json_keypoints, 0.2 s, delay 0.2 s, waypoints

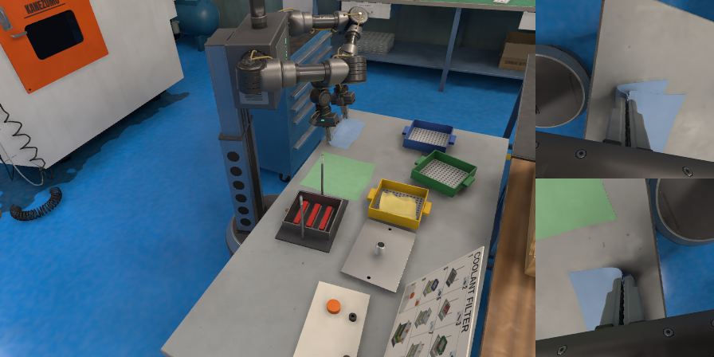R 326 12 29, 20 -6 -98, -93 30 -21, 2. L 390 212 29, 20 -6 -98, 93 -30 21, 2. Base. Camera 448 -1469 1041, -22 74 -64, 97 21 -9
{"right": {"points": [302.2, 19.8, 145.9, 336.3, 8.8, 30.8, 315.8, 15.4, 26.3]}, "left": {"points": [365.7, 219.0, 145.9, 400.0, 208.1, 30.9, 379.1, 214.9, 26.2]}, "base": [0.0, 0.0, 0.000]}

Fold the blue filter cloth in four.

{"right": {"points": [292.3, 23.0, 140.0, 325.3, 12.3, 24.7, 306.7, 18.4, 20.5]}, "left": {"points": [355.7, 222.3, 139.4, 388.7, 211.9, 24.1, 370.1, 217.9, 19.9]}, "base": [0.0, 0.0, 0.001]}
